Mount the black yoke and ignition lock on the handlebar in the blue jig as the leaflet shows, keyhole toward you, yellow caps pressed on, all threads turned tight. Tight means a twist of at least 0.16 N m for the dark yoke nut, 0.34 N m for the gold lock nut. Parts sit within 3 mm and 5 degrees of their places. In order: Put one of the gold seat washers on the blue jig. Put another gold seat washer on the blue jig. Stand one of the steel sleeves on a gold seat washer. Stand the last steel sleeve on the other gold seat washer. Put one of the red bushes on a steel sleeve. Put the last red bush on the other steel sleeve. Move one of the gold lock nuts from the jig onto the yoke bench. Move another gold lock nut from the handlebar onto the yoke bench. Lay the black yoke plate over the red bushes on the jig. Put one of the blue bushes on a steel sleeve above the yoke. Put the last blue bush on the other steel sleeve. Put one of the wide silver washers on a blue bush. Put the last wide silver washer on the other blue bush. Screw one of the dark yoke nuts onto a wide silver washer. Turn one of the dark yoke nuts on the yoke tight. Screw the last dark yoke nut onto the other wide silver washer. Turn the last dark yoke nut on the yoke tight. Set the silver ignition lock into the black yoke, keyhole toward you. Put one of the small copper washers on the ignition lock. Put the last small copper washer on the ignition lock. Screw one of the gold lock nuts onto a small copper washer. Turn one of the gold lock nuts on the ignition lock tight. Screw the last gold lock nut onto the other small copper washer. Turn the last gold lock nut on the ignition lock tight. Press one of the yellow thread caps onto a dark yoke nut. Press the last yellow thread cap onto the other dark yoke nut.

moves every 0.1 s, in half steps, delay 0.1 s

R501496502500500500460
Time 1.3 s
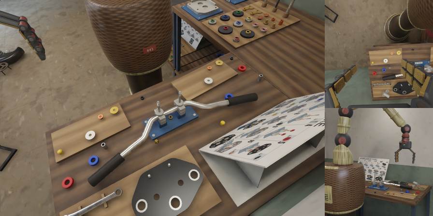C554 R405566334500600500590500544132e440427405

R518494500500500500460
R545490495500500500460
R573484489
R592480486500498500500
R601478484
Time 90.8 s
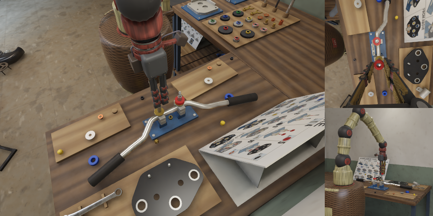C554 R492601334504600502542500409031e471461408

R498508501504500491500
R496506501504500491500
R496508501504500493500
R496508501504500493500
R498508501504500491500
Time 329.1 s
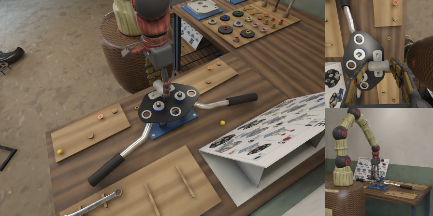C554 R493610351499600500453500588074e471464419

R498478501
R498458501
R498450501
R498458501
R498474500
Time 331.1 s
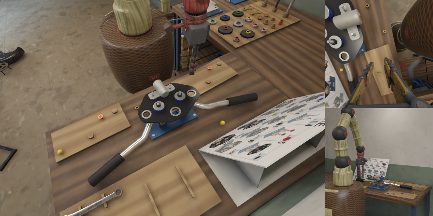C554 R522613379498600500476500597034e478463429

R567538572501516496500
R567538572500516498500
R567538570502518499500
R564538565503516497500
R556538557501514496500
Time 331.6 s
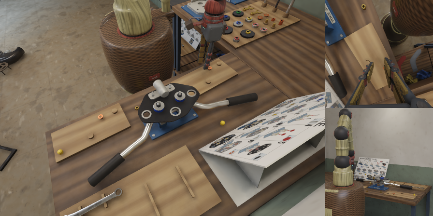C554 R540623397499600500491500600034e490468429

R534534539500510498500
R516528520
R502516507
R498506501
hold
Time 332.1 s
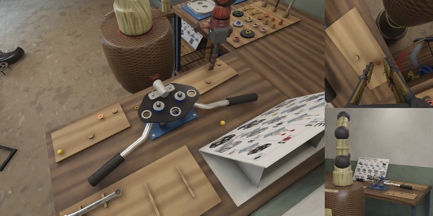C554 R547631404499600500496500600034e500472429

hold
hold
R498498500
R497502497
R497506497
R496506499
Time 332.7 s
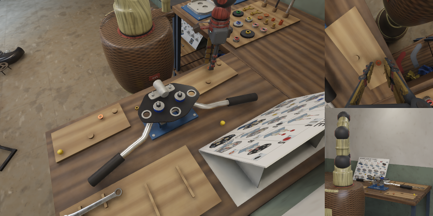C554 R547631404500600500496500600034e500473428

R498506501500500498500
R498506501
R498506501
R498506500
hold
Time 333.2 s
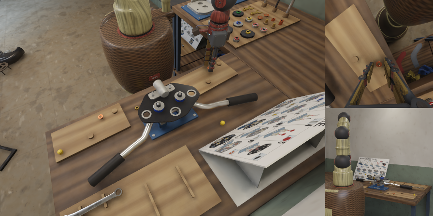C554 R547634403500600500496500600034e501474427

R498500501
hold
hold
hold
R498498501500500500466
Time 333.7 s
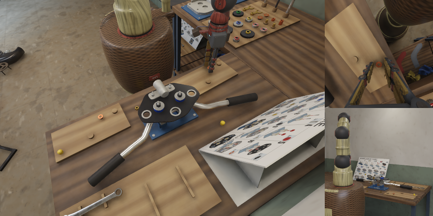C554 R547635403500600500496500600034e502474427

hold
hold
hold
hold
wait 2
R498496500
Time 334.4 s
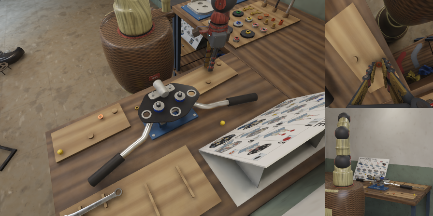C554 R547635403500600500496500600019e502474427

hold
hold
R492482498
R486456490
R472438472
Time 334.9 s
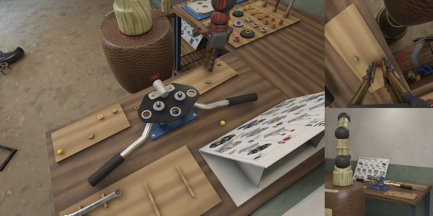C554 R547634403500600500496500600018e501474427

R453436449500498500500
R436446433
R430452423
R428458423
R428456423497498503500
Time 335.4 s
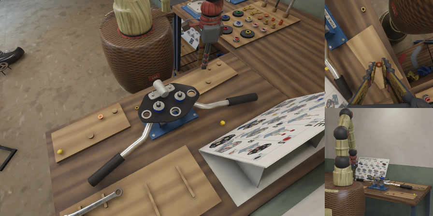C554 R535620390501600501495499600018e486466428

R426458424
R426456424500498502500
R428458423500498502500
R428458423
R428460423497498503500
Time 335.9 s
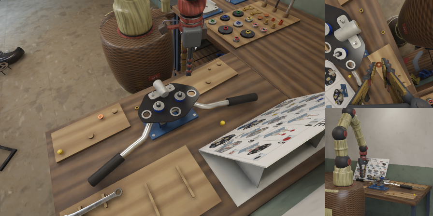C554 R516610371501600501493499600018e476463428

R431462427
R445476441500498502500
R464498462
R482512483
R493510496
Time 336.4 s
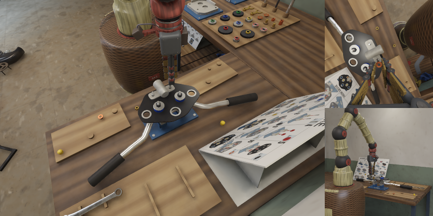C554 R502603355501600501492499600018e472462424

hold
R500496502498500500500
hold
hold
hold
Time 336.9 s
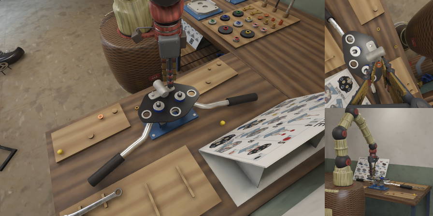C554 R501605354500600500492500600018e472463423

hold
R498498501
R497502503
R497506503
R497508503
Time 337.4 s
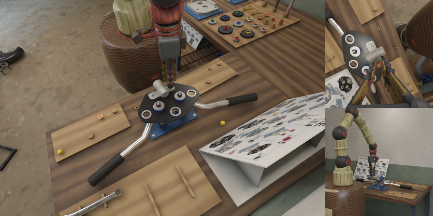C554 R501605354500600500492500600018e472463423

R498508501
R498508501
R498508501
R498508501
R498508501
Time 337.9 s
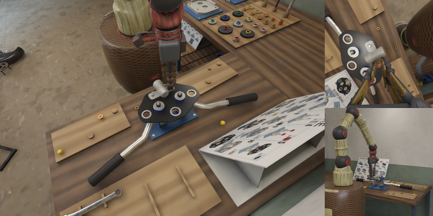C554 R501608355500600500492500600018e473464421

R498508501
R498508501
R498508501
R498506501
hold
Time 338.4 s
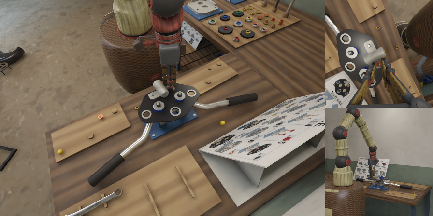C554 R501611355500600500492500600018e474465420

hold
R498498501
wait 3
R498496501
hold
hold
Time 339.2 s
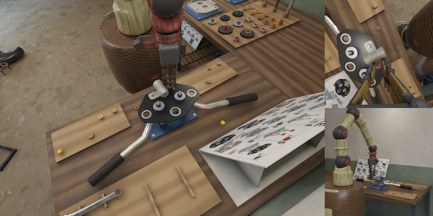C554 R501611355500600500492500600018e474465420

R498498501
R498498501500500500510
R498500501
R498502500
hold
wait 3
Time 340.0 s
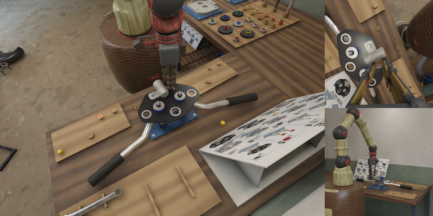C554 R501611354500600500492500600027e474465419

hold
hold
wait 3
R497494503
R497468503
R490442500500498500500
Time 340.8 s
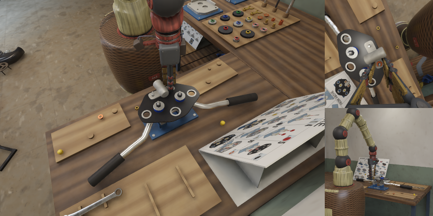C554 R501610355500600500492500600027e474465420

R459434492500496500500
R425448486500492500500
R401482482500490500500
R394512478500488500500
R394534480502490500500
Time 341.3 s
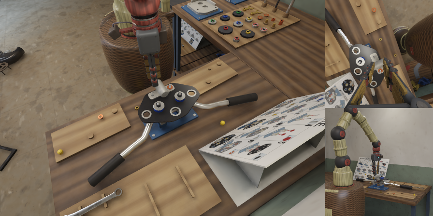C554 R486600352501600500486500599028e467461427

R396540479500490502500
R396544480500488502500
R397544483500488502500
R397546483500490502500
R398546481499490504500
